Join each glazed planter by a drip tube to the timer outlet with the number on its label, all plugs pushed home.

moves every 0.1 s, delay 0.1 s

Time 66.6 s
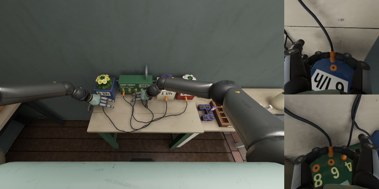C555 R500685369465590527406466490008t500484629i523577646m500510631r477577646e581587310 L429685356537591520408534518008t500516628i523422645m500490630r477423645e379567291 E500554

R500496514501501500500 L502498517
R500497513 L501499514
R501498510i500501499r500501499 L501498510
R501497508 L501497507501501500500
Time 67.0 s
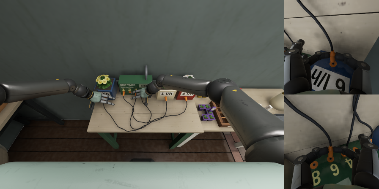C555 R500684375465589528406466491008t500484629i523577646m500510631r477577646e577585311 L429685363537590521408534518008t500516628i523422645m500490630r477423645e382568294 E500554

R501498504 L502497505
R501498504501500500500 L501497507t500487492m500520487r500499500
R501498506501499500500t500515491m500477484 L502497508501501500500t500485490m500523483
R501498507t500517489m500474481 L503497509t500483488m500526480
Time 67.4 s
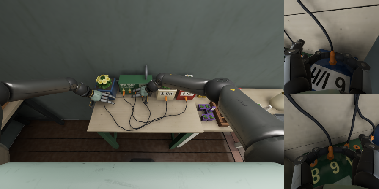C555 R500684377465589529406467490008t500484629i523578645m500510631r477577645e576585312 L429685366538590521408534519008t500516628i523422645m500490630r477422645e383568296 E500554

R501498507t500519487m500472477 L504496510501499500500t500481487m500528477
R501497509t500521485m500469474 L506496511501497500500t500479484m500531474
R501497511501499500500t500523483m500467470 L508496512502497500500t500478484m500532473
R501496513t500524482m500466469 L508496514502497500500
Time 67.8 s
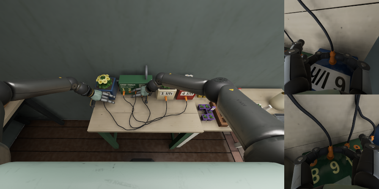C554 R500684379465589528406467490007t500484629i523578645m500509630r477577645e575585313 L430685367537590522407534517007t500516628i523422645m500491629r477422645e384569297 E500554

R501496515 L506495517
R501495518 L504494519m500532471
R501495521 L503494522
R501495520 L503495522
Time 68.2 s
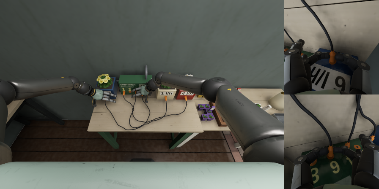C554 R500684381465590527406467489007t500485629i523578645m500510630r477578645e572585315 L431685370536590522407534515007t500516628i523422645m500490629r477422645e386570300 E500554

R501495520502500501500 L503494521
hold
hold
R501496513 L502495514
